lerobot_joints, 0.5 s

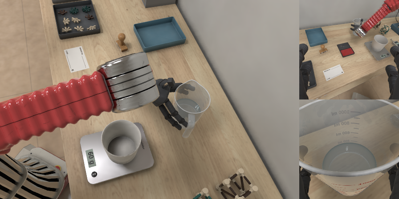R joints -66 134 22 99 -131 81 55, 506 -592 74, 20 -86 -47, -97 -23 0, 126, tips 18 -74 146, 18 74 147, -18 74 147, -18 -74 147. L joints 65 33 -24 122 -88 80 -80, 436 39 420, 24 -87 -44, -94 -32 12, 126, tips 18 74 147, 18 -74 147, -18 -74 147, -18 74 147. Torso joints 502. Camera 35 -618 830, 49 17 -85, 45 -89 8
{"right_j1.pos": -66.4, "right_j2.pos": 134.2, "right_j3.pos": 22.1, "right_j4.pos": 98.6, "right_j5.pos": -131.5, "right_j6.pos": 81.3, "right_j7.pos": 55.2, "right_grip.pos": 100, "right_thumb_x.pos": 18.4, "right_thumb_y.pos": -74.4, "right_thumb_z.pos": 146.4, "right_index_x.pos": 18.4, "right_index_y.pos": 73.7, "right_index_z.pos": 146.7, "right_middle_x.pos": -18.4, "right_middle_y.pos": 73.7, "right_middle_z.pos": 146.7, "right_ring_x.pos": -18.4, "right_ring_y.pos": -73.7, "right_ring_z.pos": 146.7, "left_j1.pos": 65.1, "left_j2.pos": 32.9, "left_j3.pos": -24.1, "left_j4.pos": 122.3, "left_j5.pos": -87.9, "left_j6.pos": 79.9, "left_j7.pos": -79.6, "left_grip.pos": 100, "left_thumb_x.pos": 18.4, "left_thumb_y.pos": 74.0, "left_thumb_z.pos": 146.6, "left_index_x.pos": 18.4, "left_index_y.pos": -74.1, "left_index_z.pos": 146.5, "left_middle_x.pos": -18.4, "left_middle_y.pos": -74.1, "left_middle_z.pos": 146.5, "left_ring_x.pos": -18.4, "left_ring_y.pos": 74.1, "left_ring_z.pos": 146.5, "t1.pos": 502.2}

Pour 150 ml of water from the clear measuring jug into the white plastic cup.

{"right_j1.pos": -66.5, "right_j2.pos": 134.0, "right_j3.pos": 22.1, "right_j4.pos": 98.3, "right_j5.pos": -131.7, "right_j6.pos": 81.0, "right_j7.pos": 55.1, "right_grip.pos": 100, "right_thumb_x.pos": 18.4, "right_thumb_y.pos": -73.8, "right_thumb_z.pos": 146.7, "right_index_x.pos": 18.4, "right_index_y.pos": 68.7, "right_index_z.pos": 146.7, "right_middle_x.pos": -18.4, "right_middle_y.pos": 68.7, "right_middle_z.pos": 146.7, "right_ring_x.pos": -18.4, "right_ring_y.pos": -68.7, "right_ring_z.pos": 146.7, "left_j1.pos": 65.1, "left_j2.pos": 32.9, "left_j3.pos": -24.1, "left_j4.pos": 122.3, "left_j5.pos": -87.9, "left_j6.pos": 79.9, "left_j7.pos": -79.6, "left_grip.pos": 100, "left_thumb_x.pos": 18.4, "left_thumb_y.pos": 74.0, "left_thumb_z.pos": 146.6, "left_index_x.pos": 18.4, "left_index_y.pos": -74.1, "left_index_z.pos": 146.5, "left_middle_x.pos": -18.4, "left_middle_y.pos": -74.1, "left_middle_z.pos": 146.5, "left_ring_x.pos": -18.4, "left_ring_y.pos": 74.1, "left_ring_z.pos": 146.5, "t1.pos": 502.3}
